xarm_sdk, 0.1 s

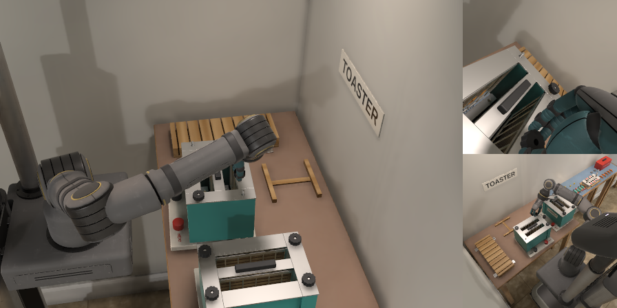R 433 -36 199, -1 1 -100, 3 100 1, 18, tips 13 23 104, 17 53 105, 3 54 105. Base. Camera 271 -900 1009, 13 75 -65, 99 -16 0
arm.set_servo_cartesian([432.9, -36.0, 199.1, 179.5, -0.3, 178.4])
arm.set_gripper_position(191)
arm.move_thumb(12.8, 23.2, 103.9)
arm.move_index(17.4, 53.4, 105.1)
arm.move_middle(2.7, 54.3, 105.1)
base.move(0.0, 0.0, 0.0)

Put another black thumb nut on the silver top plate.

arm.set_servo_cartesian([439.1, -60.6, 193.7, 180.1, 0.1, 189.8])
arm.set_gripper_position(37)
arm.move_thumb(14.6, 38.3, 99.9)
arm.move_index(17.0, 43.8, 101.9)
arm.move_middle(3.1, 48.5, 103.2)
base.move(-0.1, -0.1, 0.0)
